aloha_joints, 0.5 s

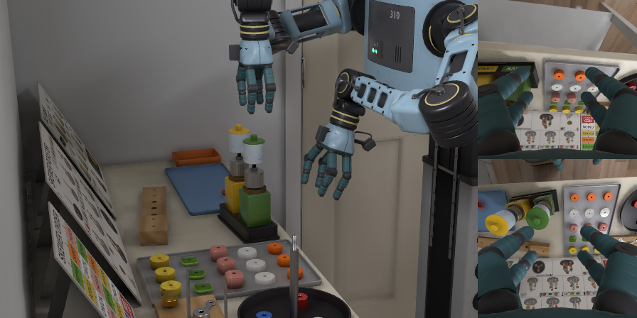R joints 79 -5 -59 72 67 -115 -14, 468 63 1137, 0 0 -100, 13 99 0, 56, tips 19 -36 131, 19 36 131, -19 36 131, -19 -36 131. L joints 59 50 -89 140 39 -92 0, 345 126 957, 36 1 -93, 0 100 1, 67, tips 19 42 131, 19 -42 131, -19 -42 131, -19 41 132. Torso joints 788. Base. Camera 1055 1568 1521, -33 -90 -30, -94 35 -2
[1.027, 0.868, -1.554, 2.450, 0.673, -1.598, -0.003, 0.60, 0.019, 0.042, 0.131, 0.019, -0.042, 0.131, -0.019, -0.042, 0.131, -0.019, 0.041, 0.132, 1.372, -0.084, -1.032, 1.261, 1.174, -2.014, -0.246, 0.50, 0.019, -0.036, 0.131, 0.019, 0.036, 0.131, -0.019, 0.036, 0.131, -0.019, -0.036, 0.131, 0.788, 0.000, 0.000, 0.000]

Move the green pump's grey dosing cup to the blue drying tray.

[0.935, 0.539, -1.840, 2.349, -0.014, -1.798, 0.225, 0.60, 0.019, 0.042, 0.131, 0.019, -0.042, 0.131, -0.019, -0.042, 0.131, -0.019, 0.042, 0.132, 1.426, 0.063, -1.144, 1.399, 1.336, -1.950, 0.360, 0.50, 0.019, -0.036, 0.131, 0.019, 0.036, 0.131, -0.019, 0.036, 0.131, -0.019, -0.036, 0.131, 0.787, 0.000, 0.000, 0.000]
